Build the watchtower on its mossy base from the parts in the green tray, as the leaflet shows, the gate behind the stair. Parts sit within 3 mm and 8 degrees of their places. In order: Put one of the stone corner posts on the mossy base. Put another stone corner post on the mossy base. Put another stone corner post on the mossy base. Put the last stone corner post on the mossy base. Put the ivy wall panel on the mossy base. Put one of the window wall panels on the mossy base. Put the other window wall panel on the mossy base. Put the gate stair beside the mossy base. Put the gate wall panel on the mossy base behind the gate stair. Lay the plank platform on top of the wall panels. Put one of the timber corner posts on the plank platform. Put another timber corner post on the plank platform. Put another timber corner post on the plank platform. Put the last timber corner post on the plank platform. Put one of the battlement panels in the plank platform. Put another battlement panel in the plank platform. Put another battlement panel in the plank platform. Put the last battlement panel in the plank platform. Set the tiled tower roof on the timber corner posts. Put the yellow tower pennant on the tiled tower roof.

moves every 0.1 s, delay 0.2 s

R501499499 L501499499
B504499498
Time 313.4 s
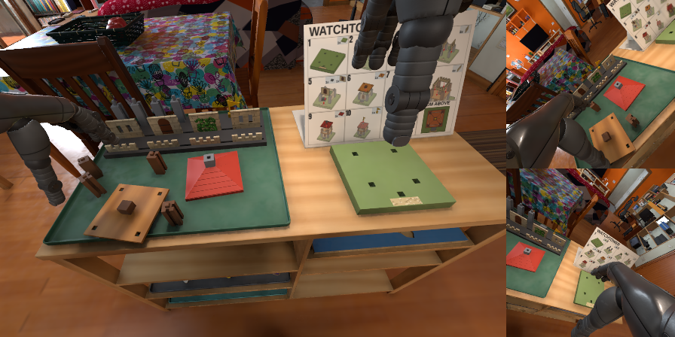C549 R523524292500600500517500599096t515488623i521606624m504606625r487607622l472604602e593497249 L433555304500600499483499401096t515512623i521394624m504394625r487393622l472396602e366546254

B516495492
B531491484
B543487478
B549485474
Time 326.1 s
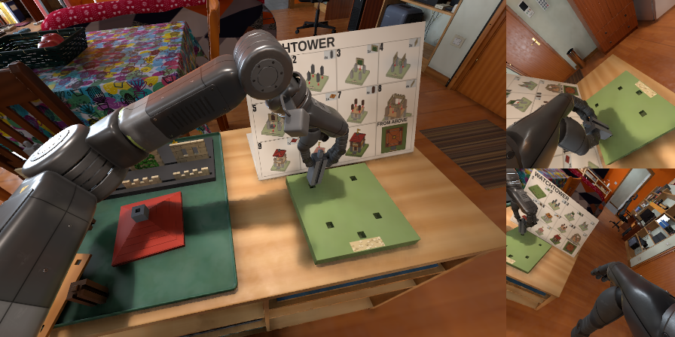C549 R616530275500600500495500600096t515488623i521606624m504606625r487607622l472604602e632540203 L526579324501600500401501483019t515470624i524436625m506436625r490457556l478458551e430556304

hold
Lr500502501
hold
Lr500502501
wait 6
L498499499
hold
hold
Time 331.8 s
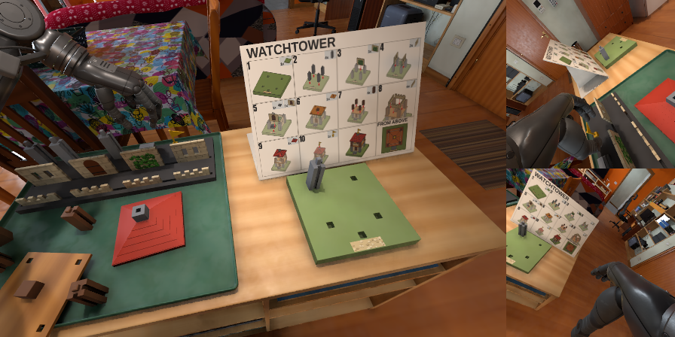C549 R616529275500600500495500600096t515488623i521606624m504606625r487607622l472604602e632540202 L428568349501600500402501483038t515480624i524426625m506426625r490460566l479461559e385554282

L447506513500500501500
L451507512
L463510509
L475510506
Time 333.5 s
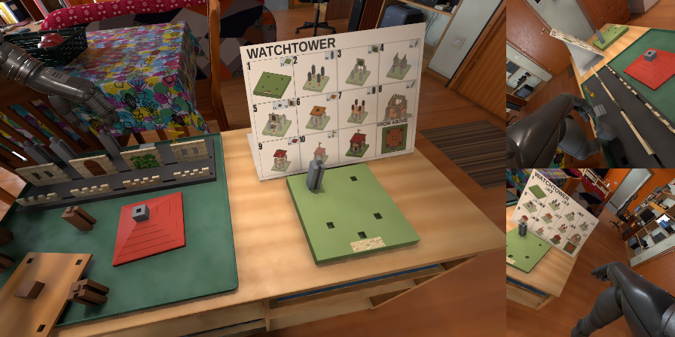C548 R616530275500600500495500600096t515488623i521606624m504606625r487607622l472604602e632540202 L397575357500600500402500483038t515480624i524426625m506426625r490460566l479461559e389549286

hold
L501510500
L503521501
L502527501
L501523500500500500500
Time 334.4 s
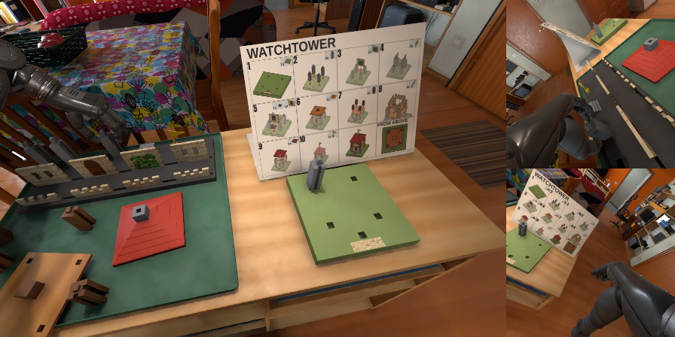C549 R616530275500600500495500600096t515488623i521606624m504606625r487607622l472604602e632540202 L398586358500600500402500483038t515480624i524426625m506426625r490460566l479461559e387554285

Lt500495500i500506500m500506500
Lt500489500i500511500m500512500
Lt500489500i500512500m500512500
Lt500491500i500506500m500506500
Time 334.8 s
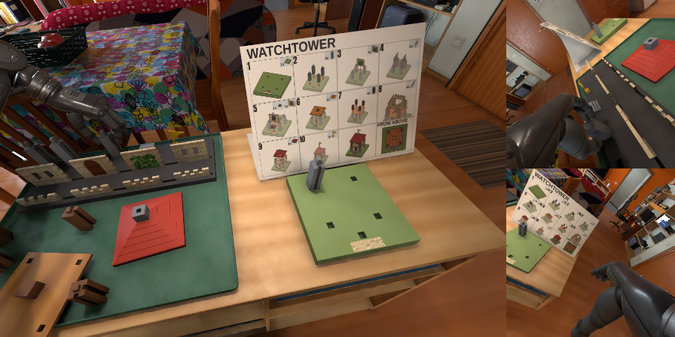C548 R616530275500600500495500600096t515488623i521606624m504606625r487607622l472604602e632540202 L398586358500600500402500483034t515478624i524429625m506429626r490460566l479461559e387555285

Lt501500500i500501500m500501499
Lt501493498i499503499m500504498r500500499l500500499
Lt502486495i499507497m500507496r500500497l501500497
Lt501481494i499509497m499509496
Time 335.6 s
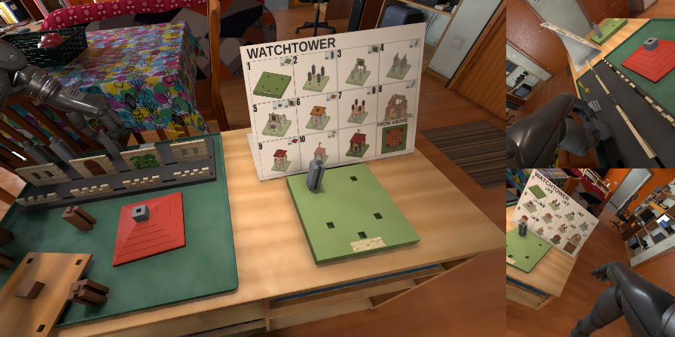C548 R616530275500600500495500600096t515488623i521606624m504606625r487607622l472604602e632540202 L398584358500600500402500483019t515471624i524437625m506437625r490460562l479460555e388554285

L500488499i499510497r500499497l500500498
hold
hold
Li499509497r500499498l500499499
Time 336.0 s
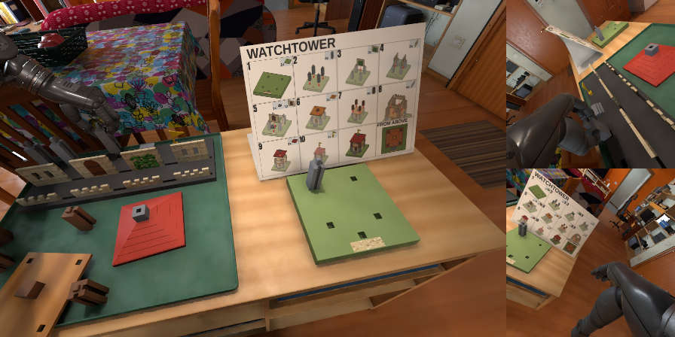C548 R616530275500600500495500600096t515488623i521606624m504606625r487607622l472604602e632540202 L398580358500600500402500483019t515471624i523437626m506437625r490460559l479460553e388552286

hold
L500496499
L501483498t501482494r499499499l500499499
L503468498500499500500
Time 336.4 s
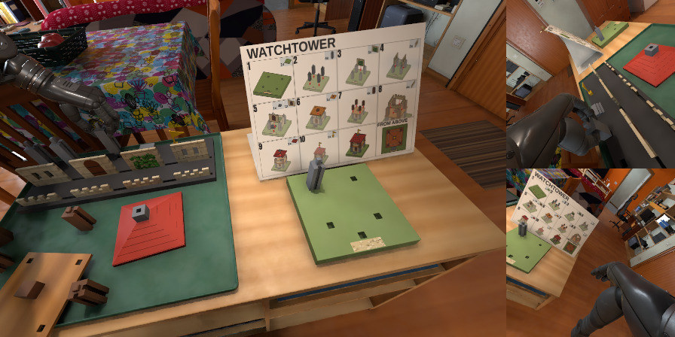C548 R616530275500600500495500600096t515488623i521606624m504606625r487607622l472604602e632540202 L398580358500600500402500483019t515471624i524437625m506437625r490459557l478459552e388552286

L511455494500497500500e501482498
L521453489500493500500e492487493
L532465483500490500500e483501485
L541481480500488500500e481511483
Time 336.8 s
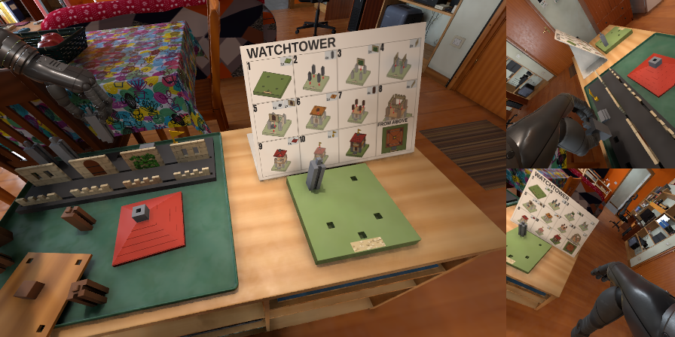C549 R616529275500600500495500600096t515488623i521606624m504606625r487607622l472604602e632540202 L402564356500600500402500478019t514471624i524437625m506437625r490458556l478458551e388545285

L547494477500486499500e479514480
L551501475501485499500e481513480
L553506474500484499500e485510483
L555506473500484498500
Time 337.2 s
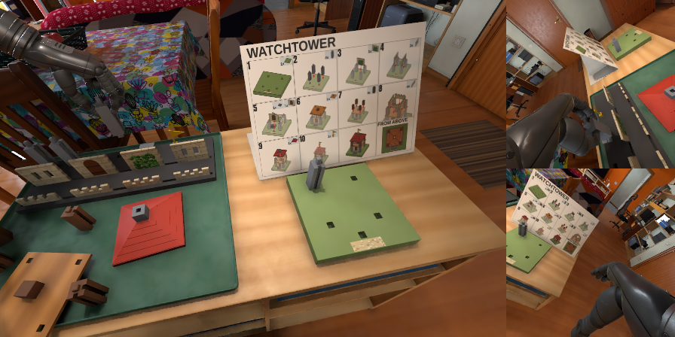C549 R616529275500600500495500600096t515488623i521606624m504606625r487607622l472604602e632540202 L418560348499600500407499463019t514471624i524437625m506437625r490458556l478458551e381549279

L554507474500484498500
L554506474501485499500
L554506474500484499500
L554505474500484498500
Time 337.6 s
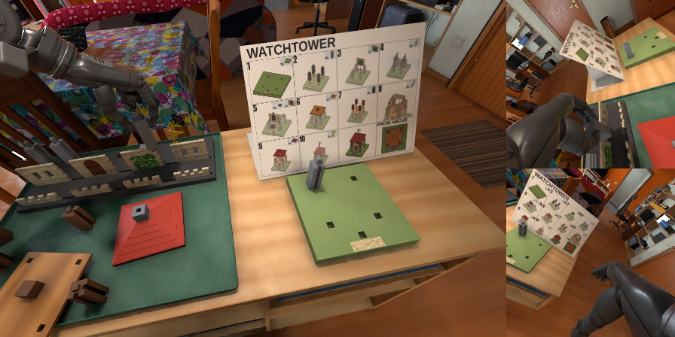C549 R616530275500600500495500600096t515488623i521606624m504606625r487607622l472604602e632540203 L443563337500600500419500441019t514471624i524437625m506437625r490458556l478458551e377552274

L553505475500484498500e515495517
L554505476500484499500
L555505478500484499500
L555505479500484499500
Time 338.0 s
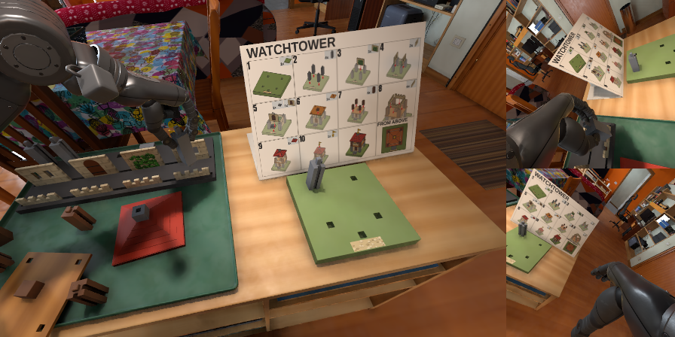C549 R616529275500600500495500600096t515488623i521606624m504606625r487607622l472604602e632540203 L465565327501600501435501424019t514471624i524437625m506437625r490458556l478458551e383550281

L555505481500484499500
L557506482500484499500
L557506484500484499500e560489531
L557505485500484499500e564487526
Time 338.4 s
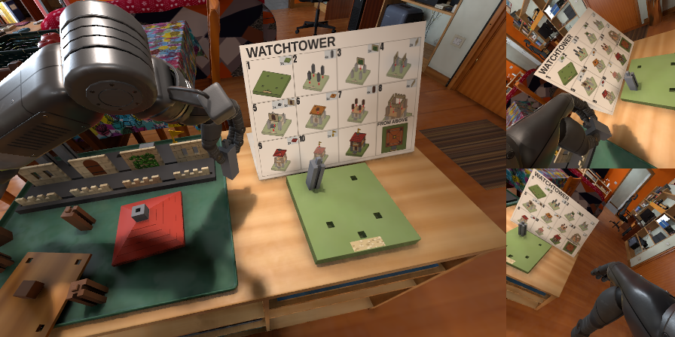C549 R616529275500600500495500600096t515488623i521606624m504606625r487607622l472604602e632540203 L488568319501600501453501412019t514471624i524437625m506437625r490458556l478458551e402548295

L556504486500484499500e568487520
L557505486500484499500e569480513
L557506486500484499500e566468504
L556505486500485499500e564461496
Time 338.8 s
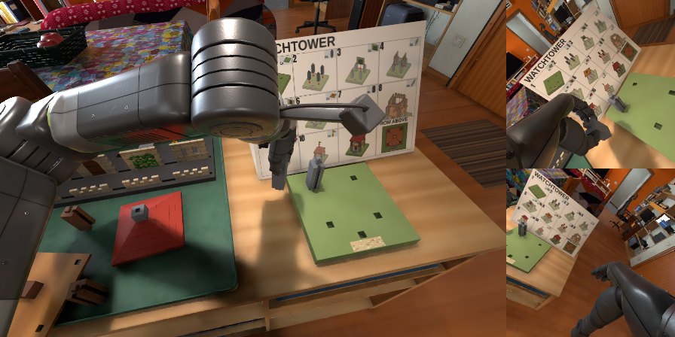C549 R616529275500600500495500600096t515488623i521606624m504606625r487607622l472604602e632540203 L509570314502600501472501404019t514471624i524437625m506437625r490458556l478458551e422544302

L556505485500485499500e567464489
L556506486500484499500e569473484
L554506487501485499500e567486481
L552507487501485499500e565499479
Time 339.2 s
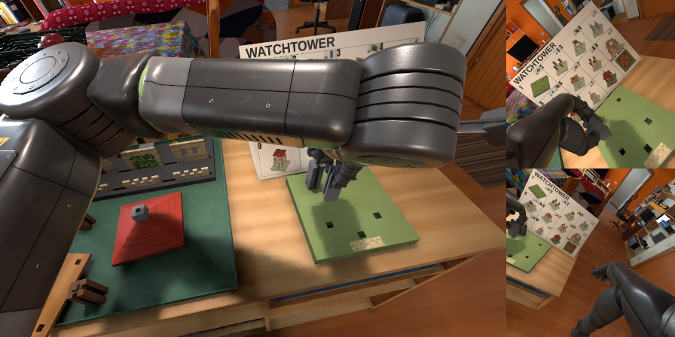C549 R616530275500600500495500600096t515488623i521606624m504606625r487607622l472604602e631540203 L533574308502600501493501400019t514471624i524437625m506437625r490458556l478458551e449530301

L542509489500488499500e554507481
L530510492500492498500
L516507495500495499500
hold
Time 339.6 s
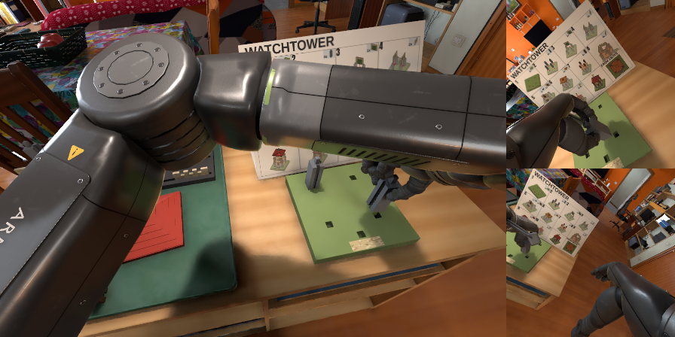C548 R615530275500600500495500600096t515488623i521606624m504606625r487607622l472604602e631539203 L553578304502600501514501401019t514471624i524437625m506437625r490458556l478458551e477528292

hold
L498499500501501499500
hold
L499499499
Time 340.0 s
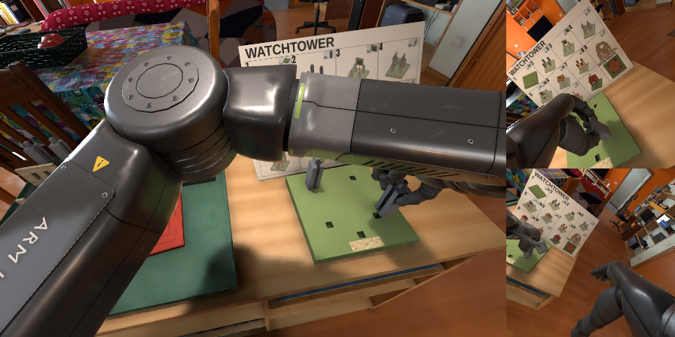C548 R615530275500600500495500600096t515488623i521606624m504606625r487607622l472604602e631539203 L555579303502600501516501401019t514471624i524437625m506437625r490458556l478458551e479529291

hold
hold
L498499499
hold
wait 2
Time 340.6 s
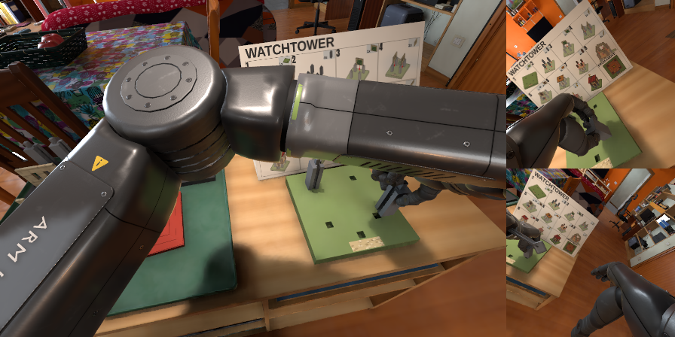C548 R615530275500600500495500600096t515488623i521606624m504606625r487607622l472604602e631539203 L555579303503600502515501401019t514471624i524437625m506437625r490458556l478458551e479529292

Lt503482495i498509497r500502501
L499498499500499500500
hold
L499499499500500500500t502482494m500508497r500502501
hold
Lt501482494r500502501
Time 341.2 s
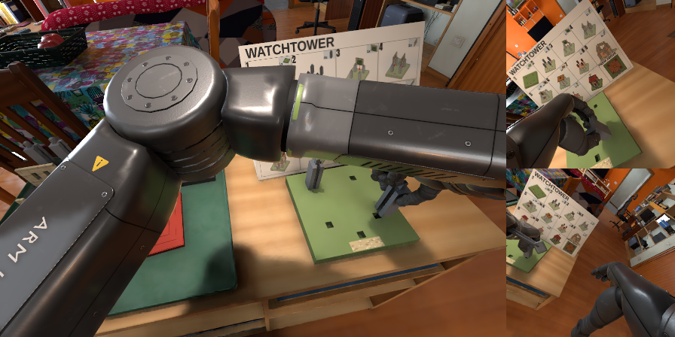C548 R615530275500600500495500600096t515488623i521606624m504606625r487607622l472604602e631539203 L555579303503600502516501401019t515471624i523437625m506437625r490460557l478458551e479529291

hold
hold
hold
L498499500
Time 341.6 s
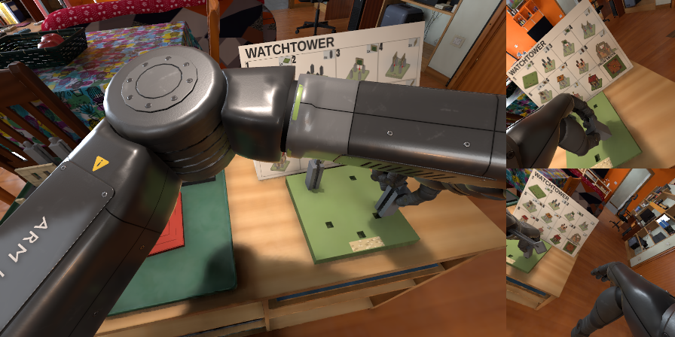C548 R615530275500600500495500600096t515488623i521606624m504606625r487607622l472604602e631539203 L555579303503600502515501401019t515471624i523437625m506437625r490462558l478458551e479529291

L497500501499501501500
L496500501
L497501501
L498502500
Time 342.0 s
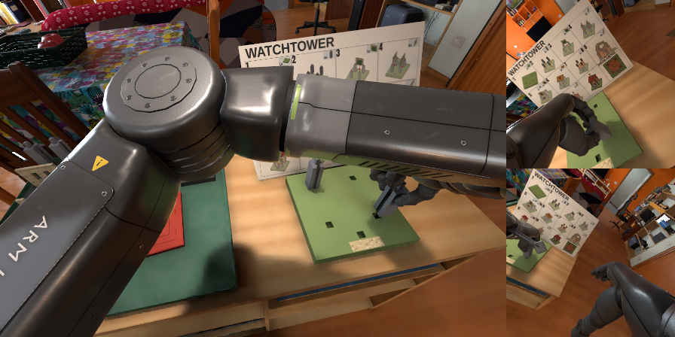C548 R615530275500600500495500600096t515488623i521606624m504606625r487607622l472604602e631539203 L554580304502600501515501401019t515471624i523437625m506437625r490462558l478458551e479529292

L499503499
L499504499
L499505499
L499505499
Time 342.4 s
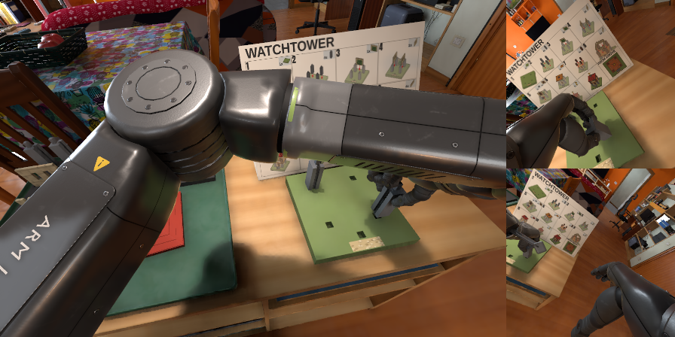C548 R615530275500600500495500600096t515488623i521606624m504606625r487607622l472604602e631539203 L554581304502600501515501401019t515471624i523437625m506437625r490462558l478458551e478530292

L499505499
L499505499
L499504499
L499502499
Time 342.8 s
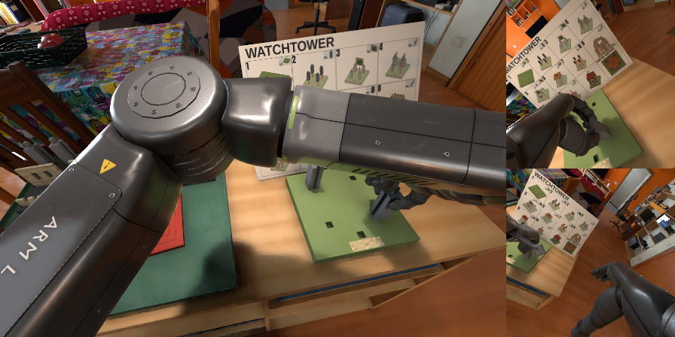C548 R615530275500600500495500600096t515488623i521606624m504606625r487607622l472604602e631539203 L554584304502600501515500401019t515471624i523437625m506437625r490462558l478458551e479531292

L499501499
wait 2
L499499500t501488497i499506498m500505498
Lt500497500i500501500m500501500
L499498499t500501500i500499500m500499500
Lt500501500i500498500m500498500
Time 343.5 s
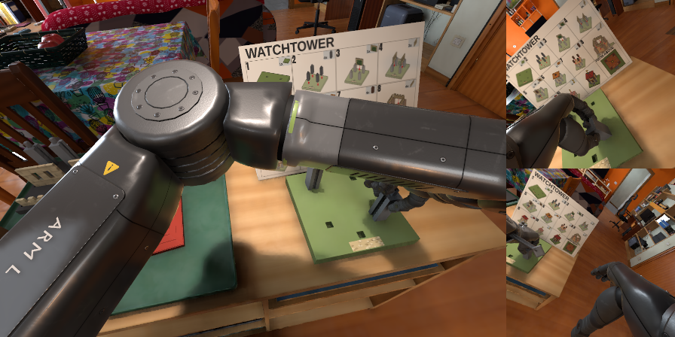C548 R615530275500600500495500600096t515488623i521606624m504606625r487607622l472604602e631539203 L554585304502600501515501401019t515471624i523437625m506437625r490462558l478458551e479532293

L499498499t500501500i500498500m500498500
L499495499t500502500i500498500m500498500
L498483500t500507500i500493500m500493500r500500502l500501501
L494470501t500507500i500492500m500492500r500499505l500501503e496480496
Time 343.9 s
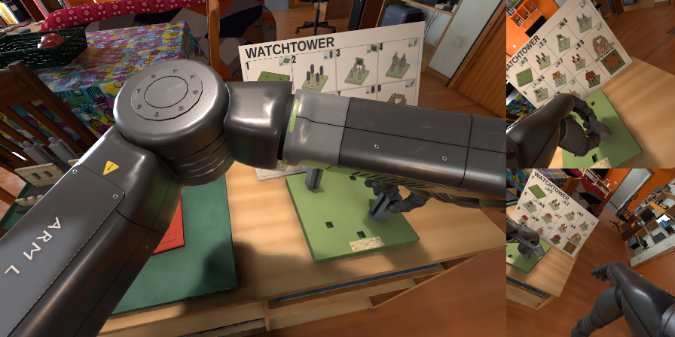C548 R615530275500600500495500600096t515488623i521606624m504606625r487607622l472604602e631539203 L554584304502600501515500401023t514473624i523435625m506435626r490462558l478458551e479532293

L484459503l500501503e486467496
Re500501499 L472456506l501502506e474458496
L459467510i501499500l500500503e461464501
L448481512t501500500r500499502l500500503e451477507
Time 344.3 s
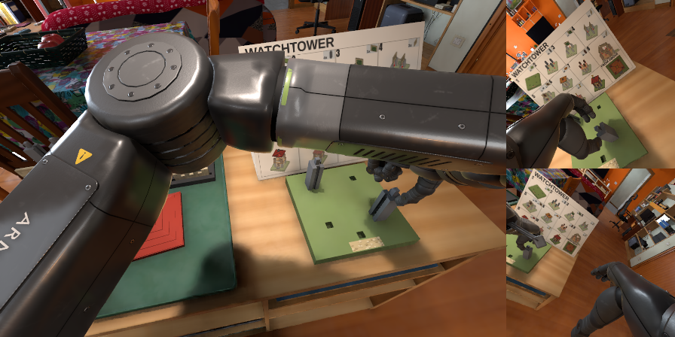C548 R615530275500600500495500600096t515488623i521606624m504606625r487607622l472604602e631539203 L552574304502600501515501401037t514480624i523427626m506427626r490462562l478459554e476525292

L442492514l500500502
L442498514l501501503
L443500514500499501500r500499501l501501502
L443501513r500499501
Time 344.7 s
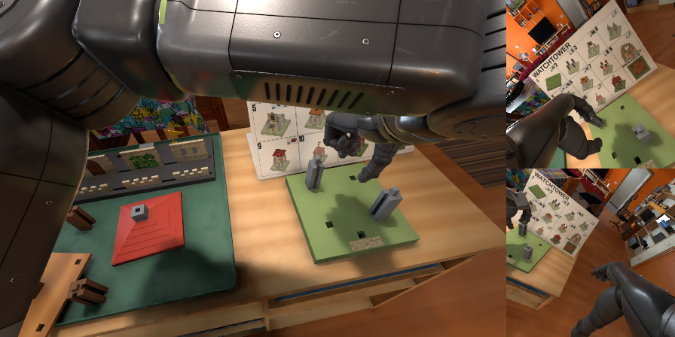C549 R615529275500600500495500600096t515488623i521606624m504606625r487607622l472604602e631539203 L533565309502600501514501401039t515480624i524426626m506427626r490461564l478460558e456514294

L442502514e443504500
L442502514
L442501514
L442501514
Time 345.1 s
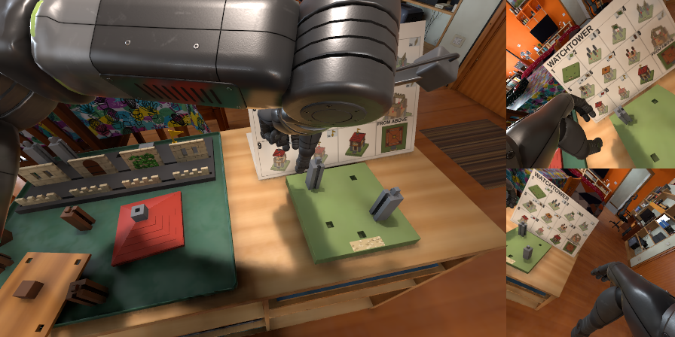C549 R616529275500600500495500600096t515488623i521606624m504606625r487607622l472604602e631539203 L509566315502600501515501401039t515480624i524426626m506427626r490460566l479461560e433516296

L442501514e447512485
L442501514499499501500e448512481
L441501514e451514478
L443501514e454516476
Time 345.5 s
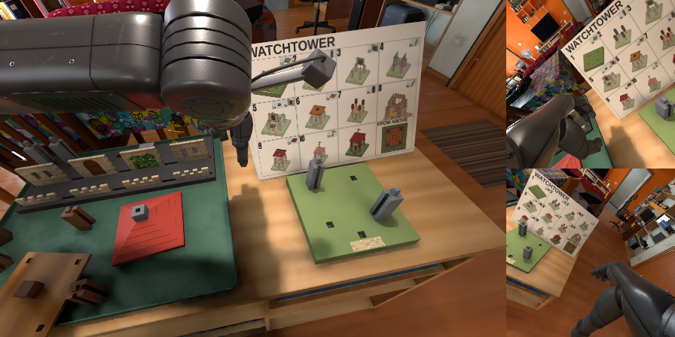C549 R616529275500600500495500600096t515488623i521606624m504606625r487607622l472604602e632539203 L486567321502600501515501401039t515480624i524426626m506427626r490460566l479461560e409520292

L442501514
L441501514
L442502514
L442501514
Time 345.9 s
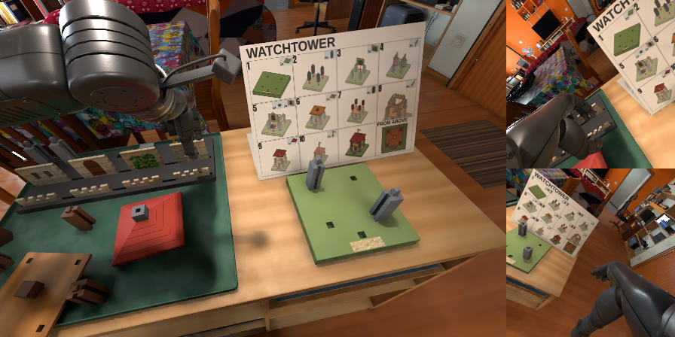C548 R616530275500600500495500600096t515488623i521606624m504606625r487607622l472604602e632540203 L463568328501600500516500401039t515480624i524426626m506427626r490460566l479461560e389527282

L441501514500499500500
L442501514
L443501514500499501500
L443502514
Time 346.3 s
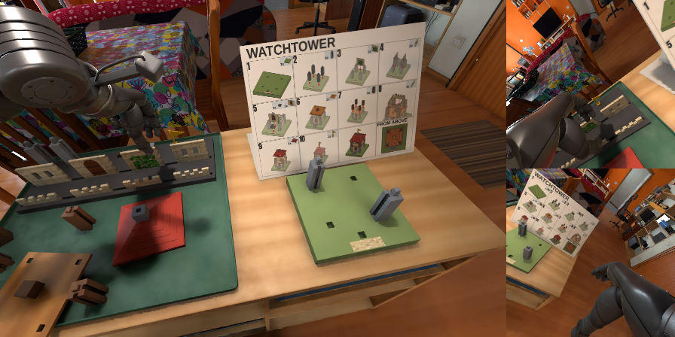C548 R616530275500600500495500600096t515488623i521606624m504606625r487607622l472604602e632540203 L439569334501600500516500401039t515480624i524426626m506427626r490460566l479461560e375536269

L442501514
L442501514
L443501514
L442502514
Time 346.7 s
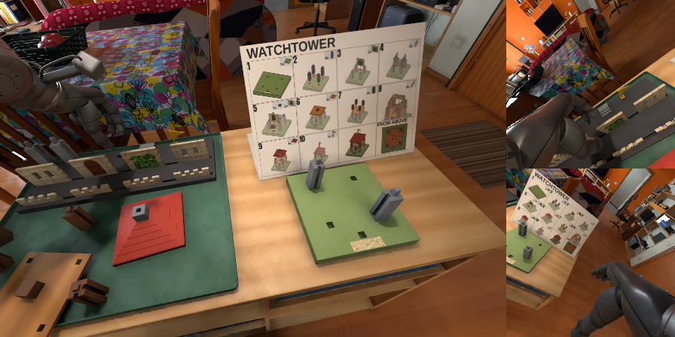C548 R616530275500600500495500600096t515488623i521606624m504606625r487607622l472604602e632540203 L415570340501600500517500401039t515480624i524426626m506427626r490460566l479461560e368542259

L442501513
L443501514500499501500e496501493
L444503513e498499497
L449504512e499499500
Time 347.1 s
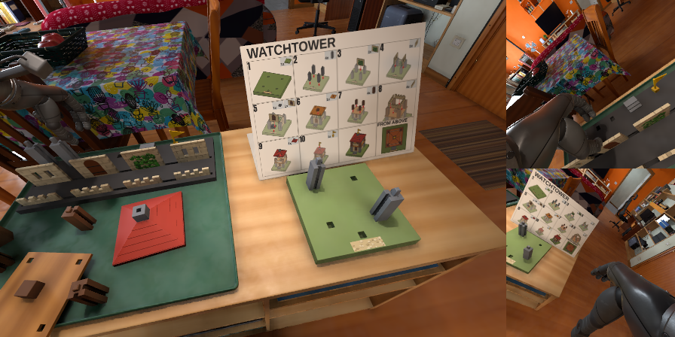C548 R616530275500600500495500600096t515488623i521606624m504606625r487607622l472604602e632540203 L392570346501600500517500401039t515480624i524426626m506427626r490460566l479461560e365545253

L459507509
L473508507
L487505503
L496501500
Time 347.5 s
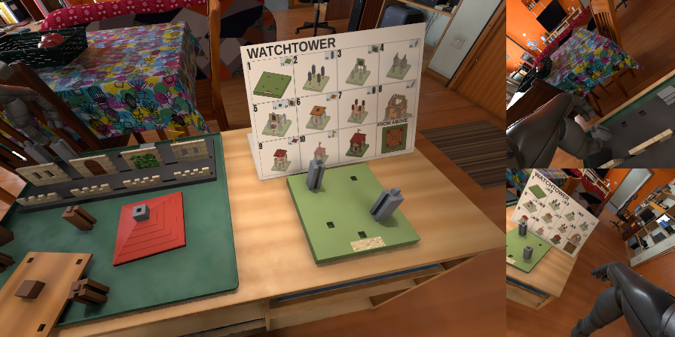C548 R616530275500600500495500600096t515488623i521606624m504606625r487607622l472604602e632540203 L371573351500600499518499402039t515480624i524426626m506427626r490460566l479461560e365545253

hold
hold
hold
hold
hold
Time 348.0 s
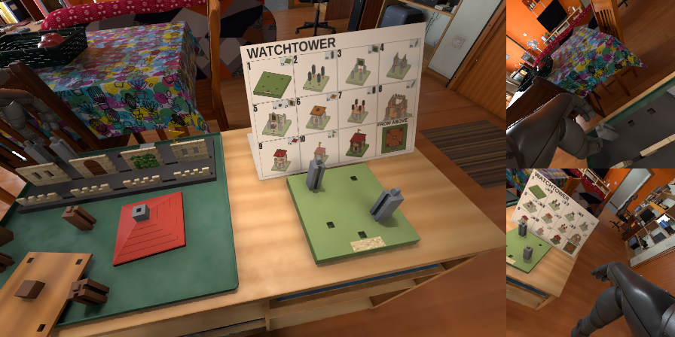C548 R616529275500600500495500600096t515488623i521606624m504606625r487607622l472604602e632540203 L368575352500600500518500402039t515480624i524426626m506427626r490460566l479461560e365546253

hold
hold
L501498500
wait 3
L501506499
L502513499
L501519499
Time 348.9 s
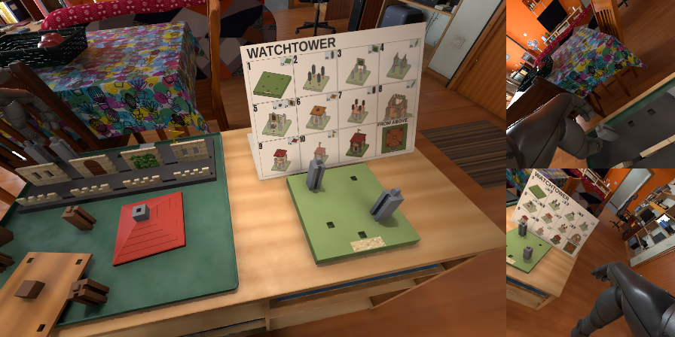C548 R616529275500600500495500600096t515488623i521606624m504606625r487607622l472604602e632540203 L368574352500600500518500402039t515480624i524426626m506427626r490460566l479461560e365545253

L501521499500501500500
L500519499
L500514499
L500506499
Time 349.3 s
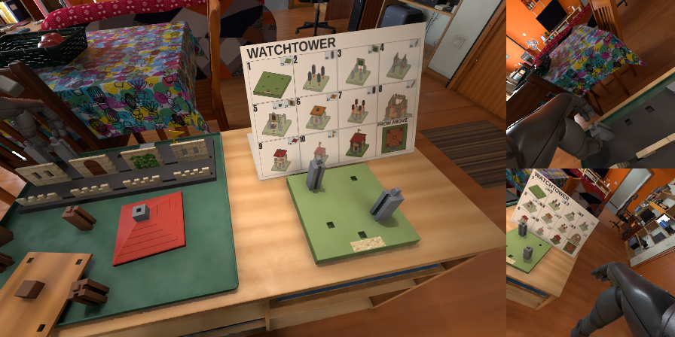C548 R616529275500600500495500600096t515488623i521606624m504606625r487607622l472604602e632540203 L369582353500600500517500402039t515480624i524426626m506427626r490460566l479461560e364547252

hold
L500499499
hold
hold
Lt500494500i500506500m500506500
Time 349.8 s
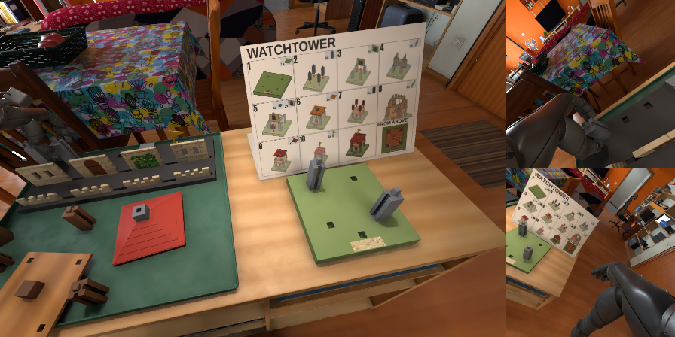C548 R616529275500600500495500600096t515488623i521606624m504606625r487607622l472604602e632540203 L368586352500600500517500401039t515480624i524426626m506427626r490460566l479461560e364548251

Lt500489500i500512500m500512500
Lt500488500i500512500m500512500
Lt500498499i499502499m500502499
Lt500492498i499503499m500503498r500500499l500500499
Lt501485495i499506497m499506496r500500497l500500497
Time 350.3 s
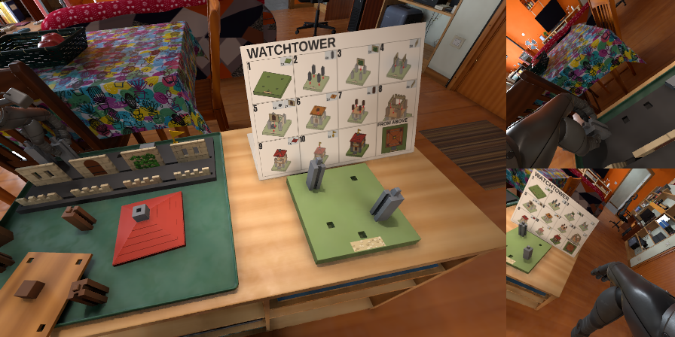C548 R616529275500600500495500600096t515488623i521606624m504606625r487607622l472604602e632540203 L368586352500600500517500401022t515472625i524436626m506436626r490460566l479461560e364548251

Lt502482495i499509498m499509497l501500497
Lr500500497
L501495499i499509497r500500497l501499497
L501490499t501484495i499509497
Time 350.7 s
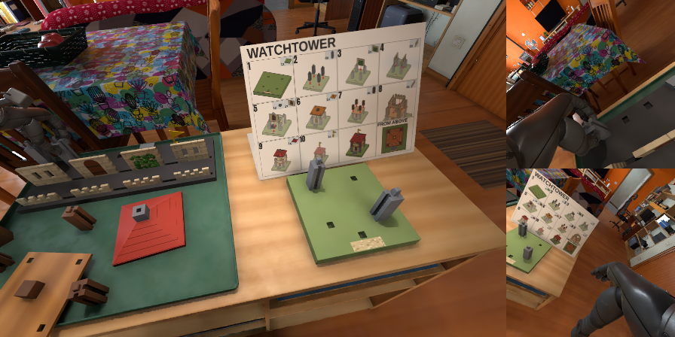C548 R616529275500600500495500600096t515488623i521606624m504606625r487607622l472604602e632540203 L368586352500600500517500401019t515470624i524436625m506436625r490460563l479461557e364548251

L500486499r500500497
L500485499r500499497l500500498
L500488499
Lr500499497l500500498
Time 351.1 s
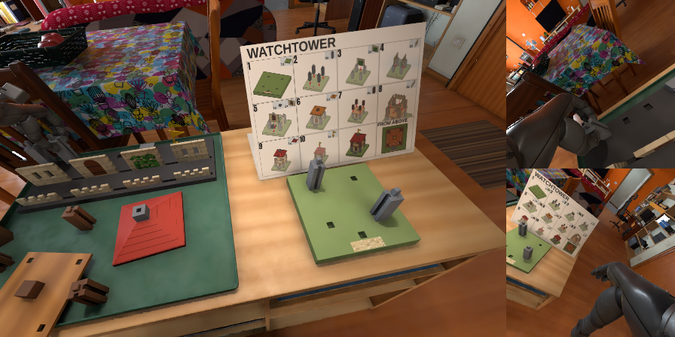C548 R616529275500600500495500600096t515488623i521606624m504606625r487607622l472604602e632540203 L369583352500600500517500401019t515471624i524437625m506436625r490460560l479460555e364547251

hold
hold
L501484499r500499499l500499499
L502468498
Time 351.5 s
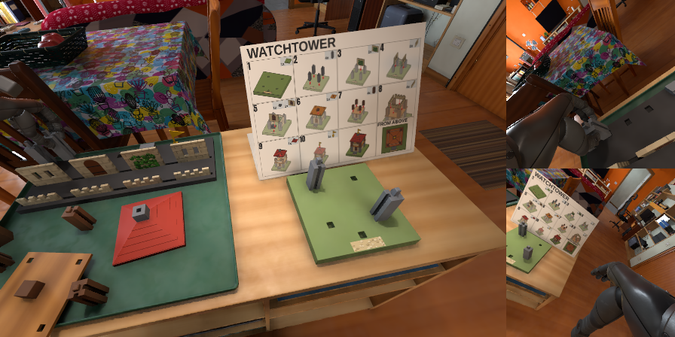C548 R616529275500600500495500600096t515488623i521606624m504606625r487607622l472604602e632540203 L369580352500600500517500401019t515470624i524437625m506436625r490459557l479460552e364547252

L510455496
L521453493r499499499l500499499e503488507
L536463488e503490505
L546478484e501494502
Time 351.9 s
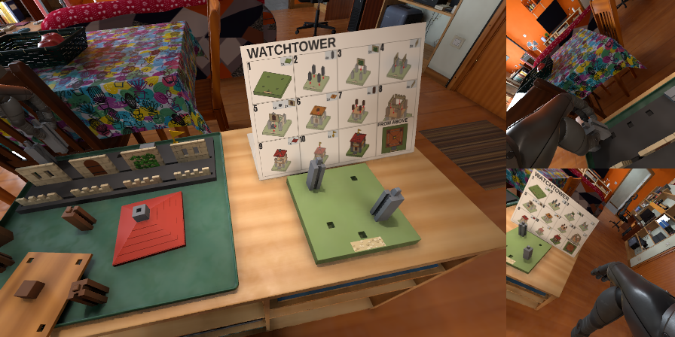C548 R616529275500600500495500600096t515488623i521606624m504606625r487607622l472604602e632540203 L370570352500600500517500401019t515470624i524437625m506436625r490458556l478459551e365545254

L551493483e500498501
L554500483e501498502
L555505482e502498504
L554506481500500499500e503497507
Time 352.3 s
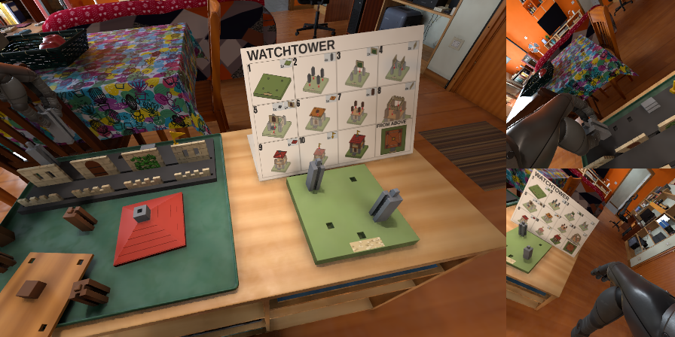C548 R616530276500600500495500600096t515488623i521606624m504606625r487607622l472604602e632540203 L387561347500600500517500401019t515470624i524437625m506436625r490457556l478458551e366543255

Re499500500 L554505481e505494509
L554505482e507492513
L554505482e511490518
L554505482
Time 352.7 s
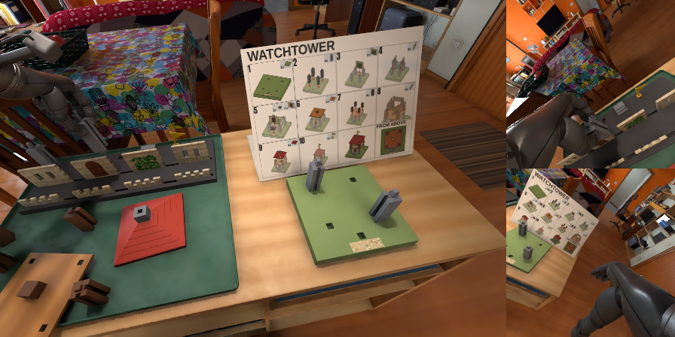C548 R616530276500600500495500600096t515488623i521606624m504606625r487607622l472604602e632540202 L409563340500600500517500401019t515470624i524437625m506436625r490457556l478458551e367542257

L553505482
L554505482
L554505482e523484528
L554505482e527483530
